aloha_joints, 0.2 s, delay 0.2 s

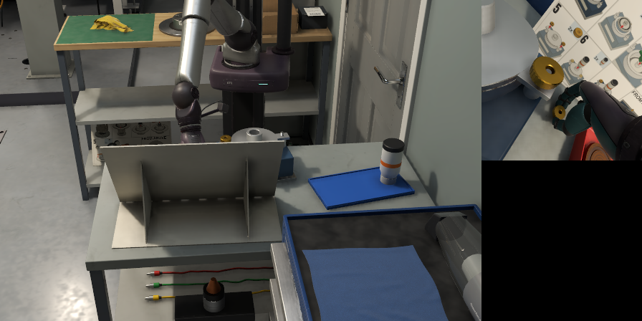R joints 22 51 17 77 18 23 -50, 701 -58 18, 0 0 -100, 94 34 0, 24, tips 15 25 124, 24 63 125, 6 64 125, -10 40 66, -21 39 60. Torso joints 644. Base. Camera 2093 168 958, -84 -7 -53, -8 100 0
[0.386, 0.892, 0.299, 1.340, 0.311, 0.402, -0.867, 0.25, 0.015, 0.025, 0.124, 0.024, 0.063, 0.125, 0.006, 0.064, 0.125, -0.010, 0.040, 0.066, -0.021, 0.039, 0.060, 0.644, 0.000, 0.000, 0.000]

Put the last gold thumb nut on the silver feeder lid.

[0.383, 0.875, 0.294, 1.342, 0.310, 0.415, -0.858, 0.08, 0.016, 0.037, 0.121, 0.023, 0.058, 0.123, 0.006, 0.059, 0.123, -0.010, 0.040, 0.061, -0.020, 0.040, 0.054, 0.644, 0.000, 0.000, 0.000]
